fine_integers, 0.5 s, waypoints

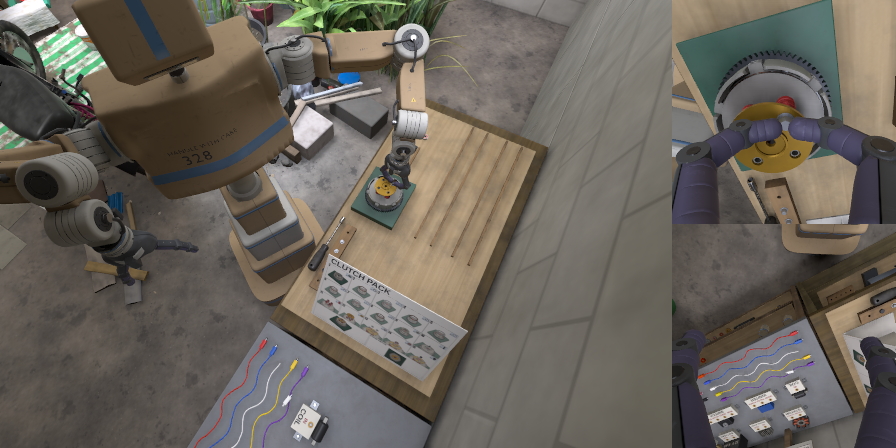R 340 -227 1274, 0 0 -100, 0 100 0, 126, tips 0 -74 146, 0 74 147. L 295 454 956, 0 -1 -100, 95 31 0, 4, tips 0 12 130, 0 -9 131. Base. Camera 715 34 1961, -35 16 -92, 49 87 -4
33973,-22730,127395,-11,-31405,8,12610,0,-7440,14611,0,7365,14673,29547,45438,95592,18406,25421,-80,398,0,1161,13036,0,-898,13123,0,0,0

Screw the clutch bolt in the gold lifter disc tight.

33984,-22749,127398,-12,-31411,-33,12610,0,-7438,14612,0,7361,14675,29659,45347,95534,27200,15694,-66,0,0,106,12409,0,731,12089,-16,5,7
